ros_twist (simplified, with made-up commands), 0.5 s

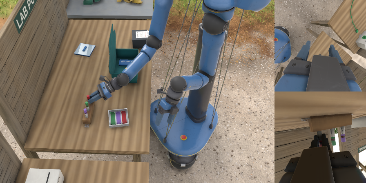R 667 -47 69, 93 -7 -36, 7 100 0, 15. L 404 346 164, 40 16 -90, 91 -1 40, 66. Base. Camera 874 1061 1346, -28 -60 -75, -90 44 -2

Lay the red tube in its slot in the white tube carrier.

right_twist: {linear: {x: -0.002, y: 0.000, z: 0.078}, angular: {x: 0.07, y: 0.02, z: -0.09}}
right_gripper: {position: 0.010}
left_twist: {linear: {x: 0.000, y: 0.000, z: 0.000}, angular: {x: 0.00, y: 0.00, z: 0.00}}
left_gripper: {position: 0.066}
cmd_vel: {linear: {x: 0.000, y: 0.000}, angular: {z: 0.000}}
